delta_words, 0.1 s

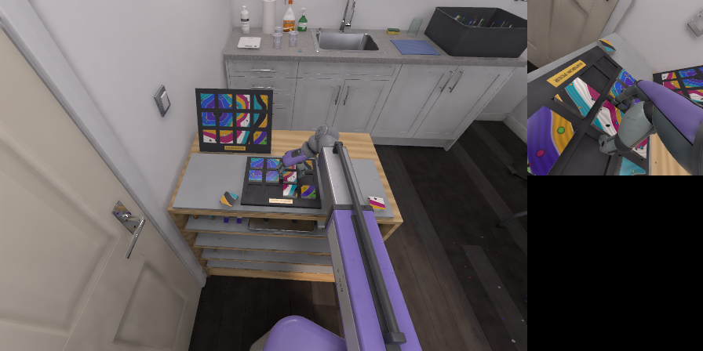R 109 710 606, 0 100 0, -100 0 5, 61, tips 15 8 122, 24 84 123, 7 84 123, -8 28 66, -17 31 57. Base. Camera 751, 0 76 65, 100 0 0

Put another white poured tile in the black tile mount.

R right 0 tipaway 0 close 1t500501500i500500500m500500500r500500500l500500500 B500500500
